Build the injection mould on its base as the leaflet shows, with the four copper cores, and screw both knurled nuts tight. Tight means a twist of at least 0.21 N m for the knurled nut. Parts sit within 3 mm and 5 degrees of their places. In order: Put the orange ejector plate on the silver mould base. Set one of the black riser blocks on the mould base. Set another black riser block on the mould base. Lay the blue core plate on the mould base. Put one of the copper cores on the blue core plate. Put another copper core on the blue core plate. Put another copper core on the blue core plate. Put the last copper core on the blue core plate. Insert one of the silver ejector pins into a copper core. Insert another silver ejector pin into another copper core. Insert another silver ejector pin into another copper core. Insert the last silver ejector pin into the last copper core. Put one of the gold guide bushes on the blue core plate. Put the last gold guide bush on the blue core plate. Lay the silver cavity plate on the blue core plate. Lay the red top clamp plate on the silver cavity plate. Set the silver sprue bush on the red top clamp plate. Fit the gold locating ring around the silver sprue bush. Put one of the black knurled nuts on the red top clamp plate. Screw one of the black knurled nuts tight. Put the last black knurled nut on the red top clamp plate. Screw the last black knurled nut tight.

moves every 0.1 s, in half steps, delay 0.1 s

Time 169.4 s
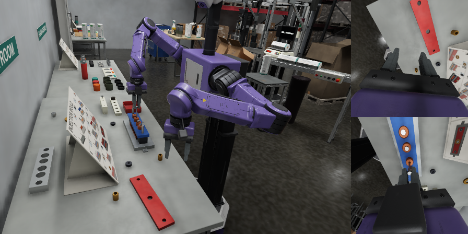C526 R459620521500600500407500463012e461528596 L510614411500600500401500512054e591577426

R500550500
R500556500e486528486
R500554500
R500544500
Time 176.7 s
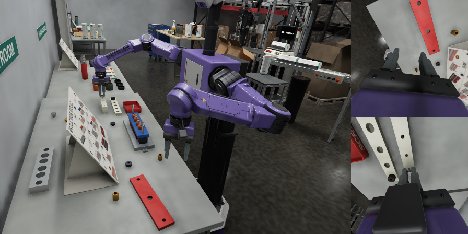C526 R390637602500600500407500463012e458553642 L510614411500600500401500512054e591577426

R503434500
R503432497e510482510
R506432482
R514432460
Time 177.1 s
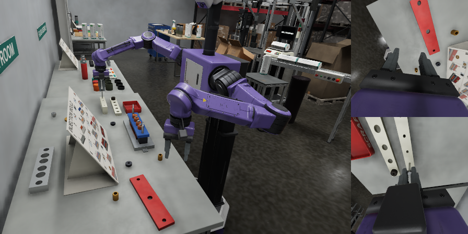C526 R391627601500600500407500463012e460550644 L510614411500600500401500512054e591577426

R527434429
R538438401
R550444381
R556452370e490462451
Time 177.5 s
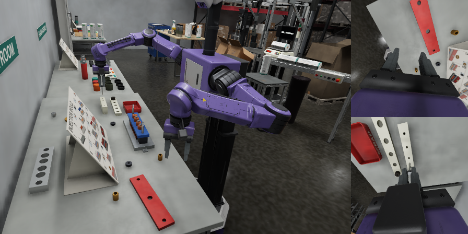C526 R395617589500600500407500463012e460544640 L510614411500600500401500512054e591577426

R562460368
R569466370
R576470372
R586472375
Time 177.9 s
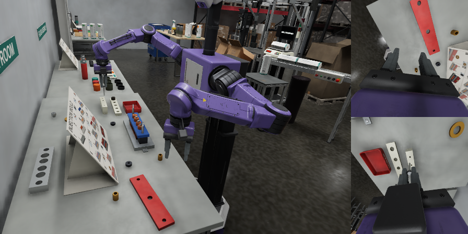C526 R405612569500600500407500463012e459538631 L510614411500600500401500512054e591577426

R595476380e502464446
R603480386
R611484395
R617488403
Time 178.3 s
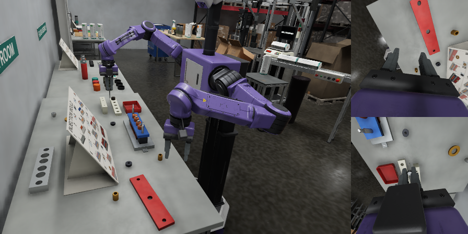C526 R418609553500600500407500463012e459534625 L510614411500600500401500512054e591577426

R623494411
R629498417e514468452
R629508424
R627514431
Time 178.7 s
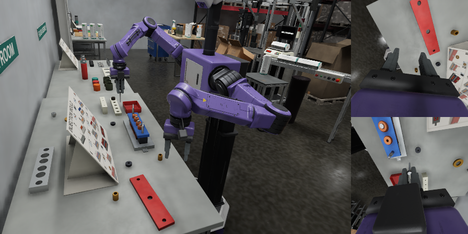C526 R437608539500600500407500463012e461528617 L510614411500600500401500512054e591577426

R612528444
R591536456
R560542472
R533540486
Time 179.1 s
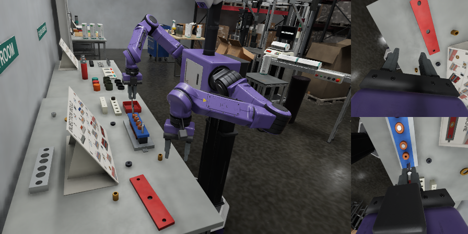C526 R454613530500600500407500463012e463524607 L510614411500600500401500512054e591577426

R513532494
R504526499
R500518500
R500512500
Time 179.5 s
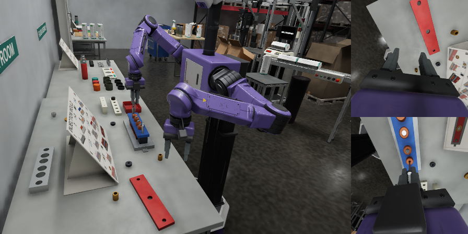C526 R456617529500600500407500463012e463525605 L510614411500600500401500512054e591577426

hold
hold
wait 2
R500508503
R500516503e490510503
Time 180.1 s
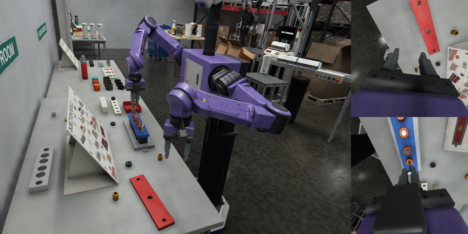C526 R456618529500600500407500463012e462526605 L510614411500600500401500512054e591577426

R500524503
R498528501
R498538501498500501500
R500550500
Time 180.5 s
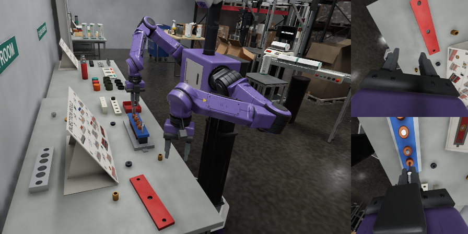C526 R456621530500600500407500463012e461527604 L510614411500600500401500512054e591576426

R500556500
R500556500
R500546500
R500536500
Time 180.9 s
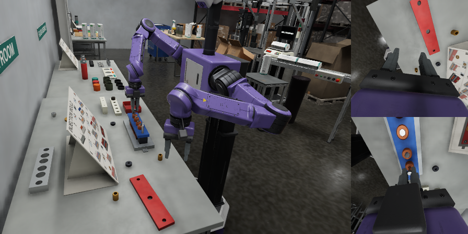C526 R456630530500600500407500463012e459531601 L510614411500600500401500512054e591576426

R500524500
R501518502
hold
hold
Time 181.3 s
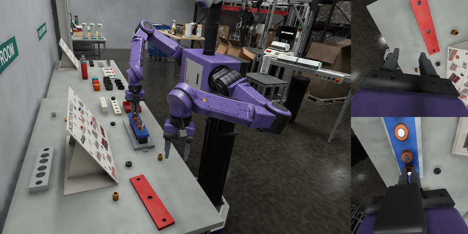C526 R456634530500600499407500463012e458532600 L510614411500600500401500512054e591576426

hold
R500500500
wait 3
R500500500500500500515 L483504496500496500482
R500498500 L462508492500492500500
R500484500 L432518486500482500500
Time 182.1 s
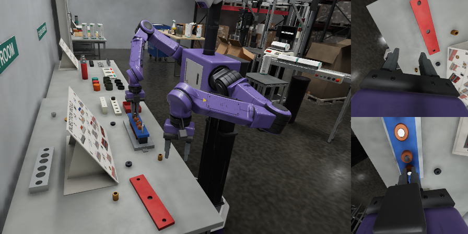C526 R456634530500600499407500463016e458532600 L510614411500600500401500512043e591576426

R498468501 L407524481500470500500
R498446504 L391530478500460500500
R496432508 L384532476498454501500
R490428526 L384536476498450501500
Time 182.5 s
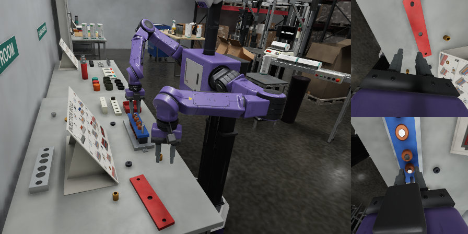C526 R456629530500600499407500463027e460529602 L496618408501600501400501496036e576556423

R484436550e515478571 L388538478497448503500
R474448584e512488599 L390540480498448504500
R464458613e515498622 L391544481498448504500
R458468631e521506636 L388554481500448503500
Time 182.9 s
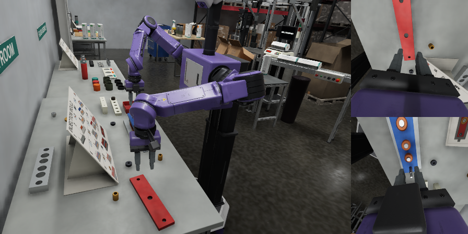C526 R453619537500600499407499463027e462526615 L480624404501600500405501470036e556548425

R455476641e528516640 L389564482500450503500
R455484644e534528638 L404572484500456503500
R454488645e540538636 L424574487498466501500
R454492645e546548631 L451564491498476501500
